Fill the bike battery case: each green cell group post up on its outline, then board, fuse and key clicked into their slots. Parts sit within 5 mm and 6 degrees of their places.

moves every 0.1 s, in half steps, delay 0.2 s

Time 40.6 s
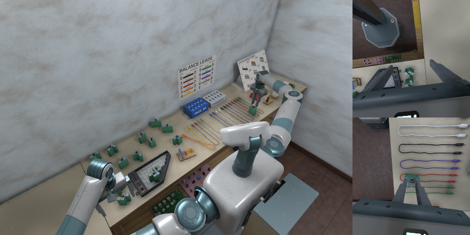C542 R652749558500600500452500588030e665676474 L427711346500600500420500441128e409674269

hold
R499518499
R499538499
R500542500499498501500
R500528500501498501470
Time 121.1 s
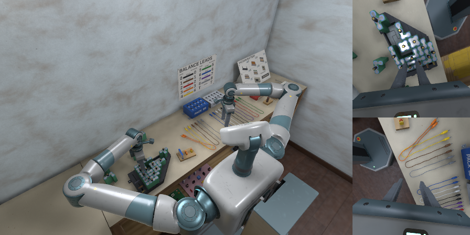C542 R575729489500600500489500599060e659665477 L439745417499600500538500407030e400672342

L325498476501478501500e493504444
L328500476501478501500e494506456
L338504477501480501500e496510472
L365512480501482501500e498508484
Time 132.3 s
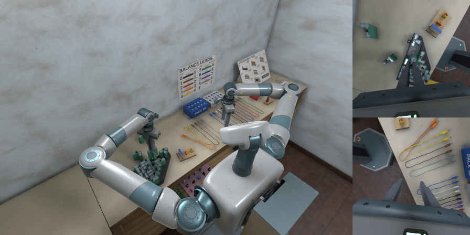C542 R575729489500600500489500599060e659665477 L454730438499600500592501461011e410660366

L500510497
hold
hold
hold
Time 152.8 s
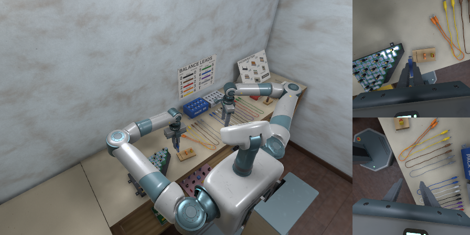C542 R575729489500600500489500599060e659665477 L489740448500600501590500543011e428663392

L349498410497488500500e413504361
L349498410497488500500e426504362
L347498412499486501500
L346500410499486501500
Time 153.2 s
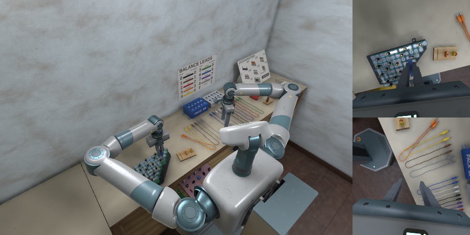C542 R575729489500600500489500599060e659665477 L467740436501600501587499549011e412664370

L350500411499486501500
L364500419500488500500
L385500433500490500500e480506402
L422504454e490504438
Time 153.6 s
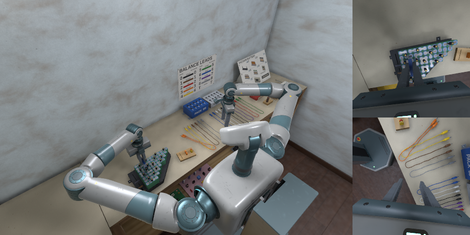C542 R575729489500600500489500599060e659665477 L438740419501600500583499556011e401665345

L458516474e495510470
L484546488e497524494
L496574496
L500584497
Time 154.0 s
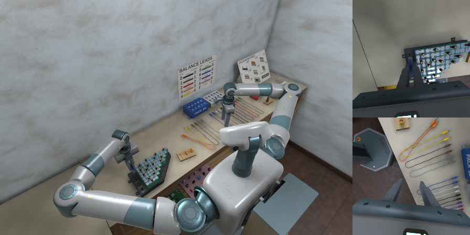C542 R575729488500600500489500599060e659665477 L425741412501600500581499559011e398667331

L501574499501500501500
L501546499
L501522499
hold
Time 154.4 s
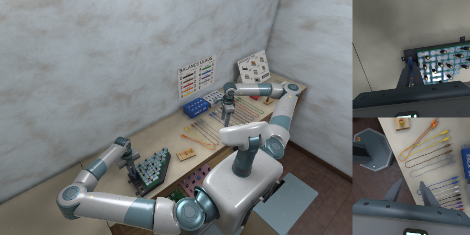C542 R575729489500600500489500599060e659665477 L424756412500600500581500559011e398673332

hold
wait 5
L500500497
L500504497
L500510497
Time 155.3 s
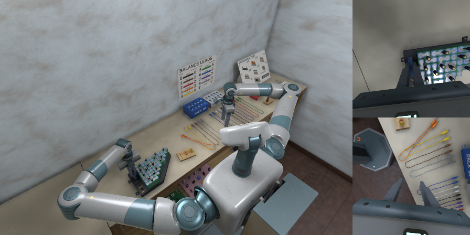C542 R575729489500600500489500599060e659665477 L424757412500600500581500559011e398675332

L500514497
L500518497
L501522499
L501524499
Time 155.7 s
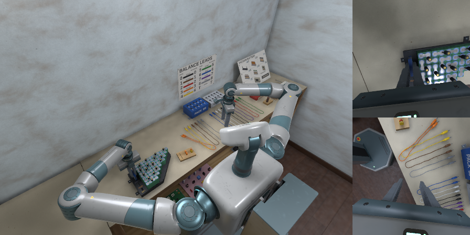C542 R575729489500600500489500599060e659665477 L424759412500600500581500559011e398675332

L501526499
L500528497
hold
hold
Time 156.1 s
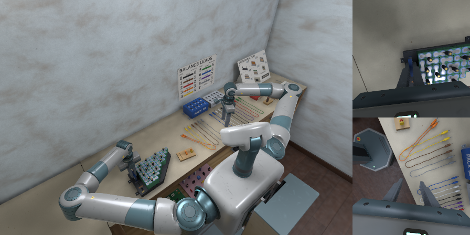C542 R575729488500600500489500599060e659665477 L424760412500600500580500559011e398676333

L503514497
L503504497
L503498497
L503496497
hold
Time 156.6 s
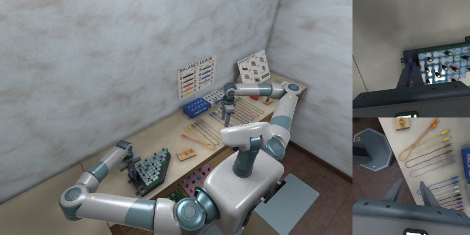C542 R575729489500600500489500599060e659665477 L424760412500600500580500559011e398677333

L501494499
hold
hold
L501494499499500499510
L501494499499500499508
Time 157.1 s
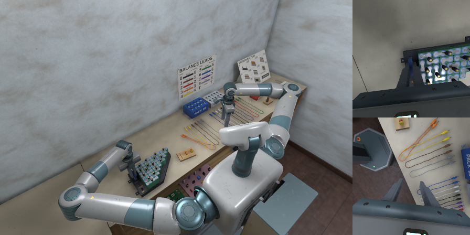C542 R575729489500600500489500599060e659665477 L424760412500600500580500559011e398676332

hold
hold
L500490497
L500474497501500501500
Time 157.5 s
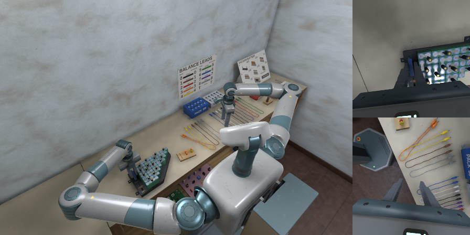C542 R575729489500600500489500599060e659665477 L424760412500600500580500559019e398676333

L500450497
L501430499e501464496
L507430501500500500504e503462503
L516450507500502500500
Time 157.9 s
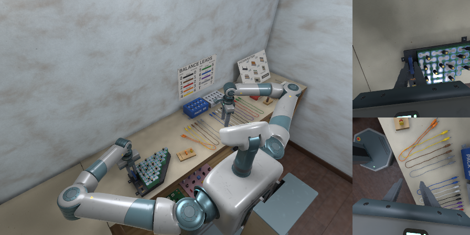C542 R575729489500600500489500599060e659665477 L424755412500600501580500559019e398675332

L542474520500504500500
L575490540500506500500
L608496557500508500500
L632498569500510500500e534492628
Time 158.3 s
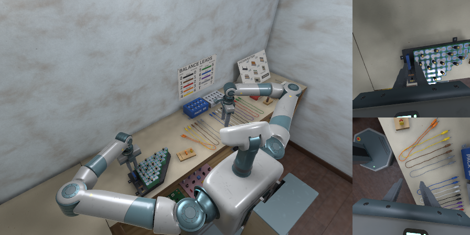C542 R575729489500600500489500599060e659665477 L427747413500600501581500559023e398669333

L645498576500510500500e546490641
L650498577500510500500e556490645
L650498577500512500500e564492642
L650500577501512499500e574498641
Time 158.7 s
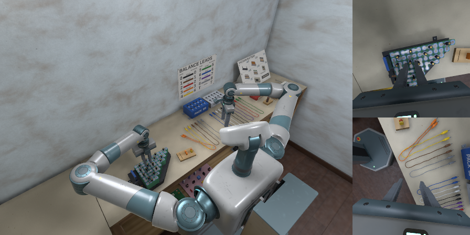C542 R575729489500600500489500599060e659665477 L450747426499600500584501554023e403668352

L648500579501512499500e584498636
L650498580501510499500
L648498579501510499500
L648496576501510499500
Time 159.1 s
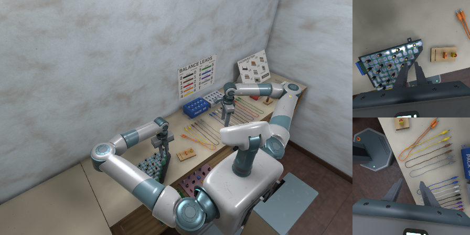C542 R575729489500600500489500599060e659665477 L475747440499600500588501548023e415666377

L634502568501510499500
L609506556501508499500
L575524537501506499500
L542552520
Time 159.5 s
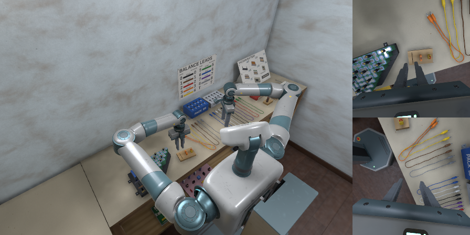C542 R575729489500600500489500599060e659665477 L500747453499600500590501543023e433667397

L516570507
L504572501
L500554497
L501530499
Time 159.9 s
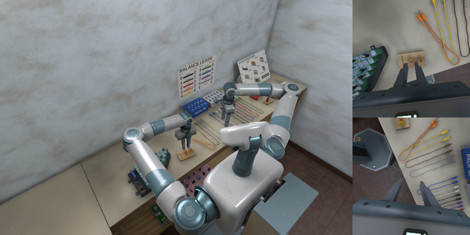C542 R575729489500600500489500599060e659665477 L507756457500600500591500541023e441672405

hold
hold
hold
hold
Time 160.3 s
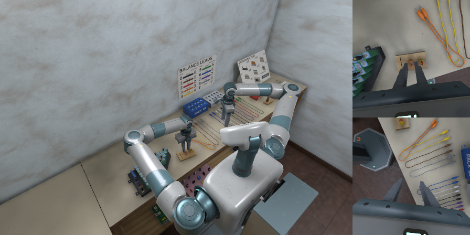C542 R575729489500600500489500599060e659665477 L507761457500600500591500541023e442677405

hold
L498498496
hold
L497498497
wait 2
L500498497
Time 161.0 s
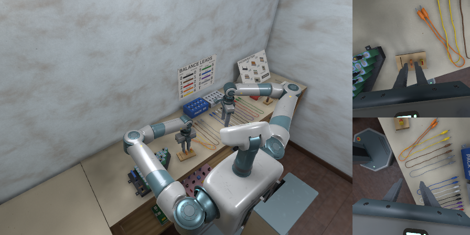C542 R575729489500600500489500599060e659665477 L507761457500600500591500541023e441677405

hold
L500500497
L500516497
L500530497
L501534496500502500500
L501528496
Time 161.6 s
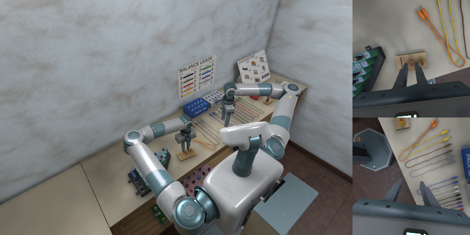C542 R575729489500600500489500599060e659665477 L507761457500600500591500541023e441677405

hold
L500506497
hold
L500500497500500500477
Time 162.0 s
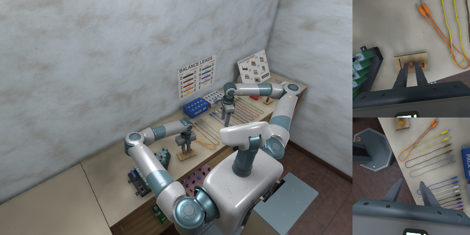C542 R575729489500600500489500599060e659665477 L507767457500600500592500540023e442681405

hold
hold
hold
hold
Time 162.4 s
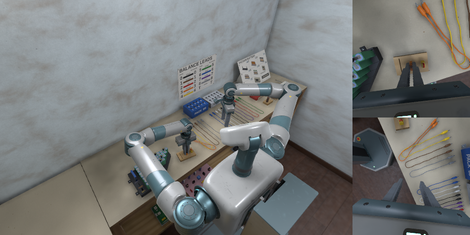C542 R575729489500600500489500599060e659665477 L507767457500600500592500540008e442681405

hold
L499490499
L499482499
L499464499
L500446497
L501418499
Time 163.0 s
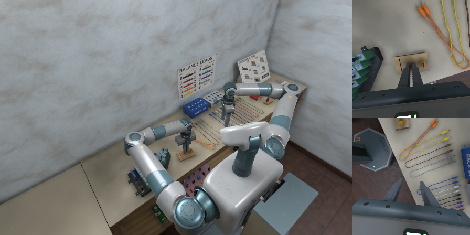C542 R575729489500600500489500599060e659665477 L507766457500600500592500540008e442680405

L501398496e503432497
L496398493e498436493
L488416486e491444486
L461450466500496500500e466468469
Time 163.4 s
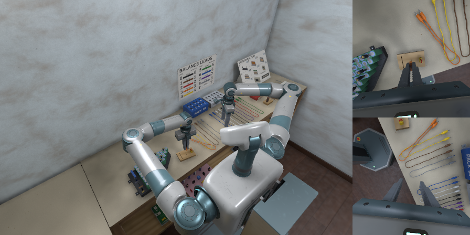C542 R575729489500600500489500599060e659665477 L507752457500600500592500540008e441673405

L432474444500494500500e435486444
L401490421500490500500e410494418
L381496405499490499500
L371500395499488499500
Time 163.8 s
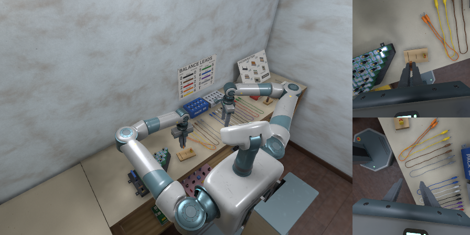C542 R575729489500600500489500599060e659665477 L500744451500600500591500542008e436665399

L366498391497488500500
L366498391499488501500
L366498391499488501500e416502353
L366500391499488501500e424502344
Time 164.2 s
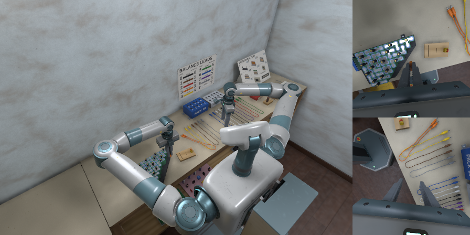C542 R575729489500600500489500599060e659665477 L478744434500600500588500548008e418665380

L366500391499488501500e435506341
L366500391499488501500e447510338
L371498395499490501500e460512341
L385498406497490500500e471516358
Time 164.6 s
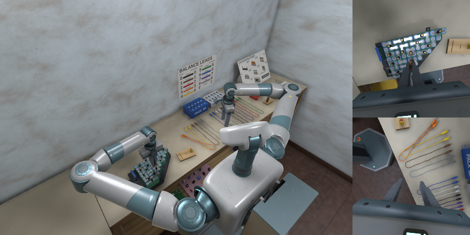C542 R575729489500600500489500599060e659665477 L455744416500600500584500554008e404666353

L408500422497492500500e482514385
L440508450e491514428
L468520473e496510466
L488548489
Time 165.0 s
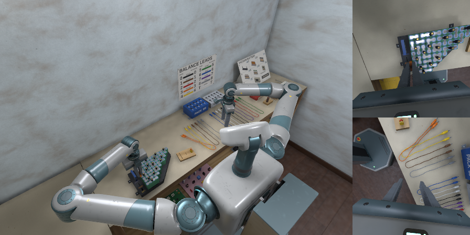C542 R575728488500600500489500599060e659665477 L436744401501600500581500559008e398668328

L497574497
L501582499501500501500
L501572499
L501546499503500500500
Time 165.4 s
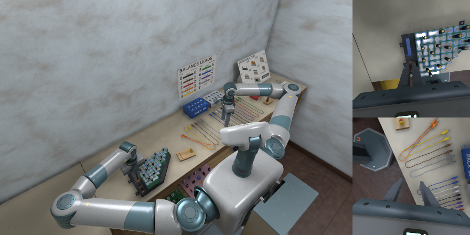C542 R575729489500600500489500599060e659665477 L433753399500600499581501559008e397671324

hold
hold
hold
hold
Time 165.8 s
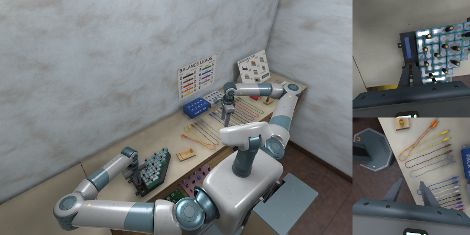C542 R575729489500600500489500599060e659665477 L433761399500600500580500559008e397677324

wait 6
L501498499
hold
hold
L501502499
L503506497
L503512497
L500516497
L500520497
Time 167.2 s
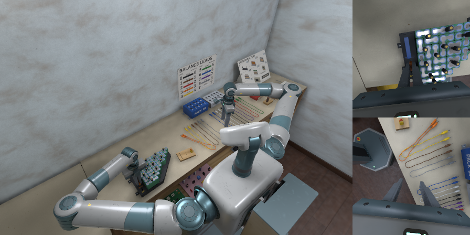C542 R575729489500600500489500599060e659665477 L434761399500600500580500559008e397677325

L501526499
L501532499
L501536499
hold
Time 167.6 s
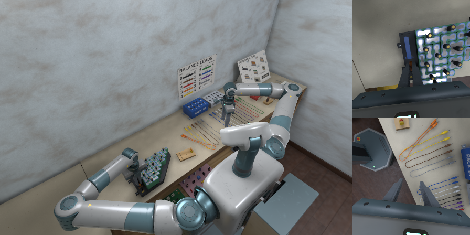C542 R575729488500600500489500599060e659665477 L434763399499600500580500559008e397678325

hold
hold
L503526497
hold
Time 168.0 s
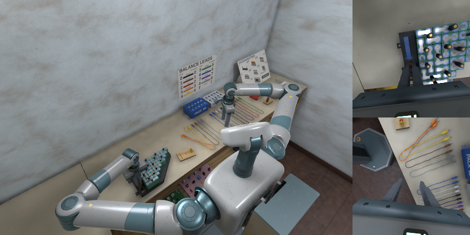C542 R575729488500600500489500599060e659665478 L434764399499600500580501559008e397679325

hold
L503514497
L503504497e500494500
L503500497
L503496497
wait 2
